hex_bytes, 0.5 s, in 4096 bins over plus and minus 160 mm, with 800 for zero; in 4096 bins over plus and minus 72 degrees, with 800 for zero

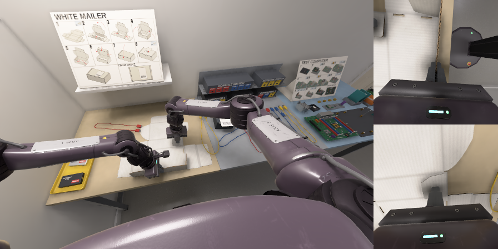R -55 665 395, 0 100 0, 99 0 13, 0. L -129 642 212, 26 97 4, 13 1 -99, 3. Base. Camera 688, 0 78 62, 100 0 0

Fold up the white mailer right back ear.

8358EC5E7800800800B58871800814800800800F47800800800
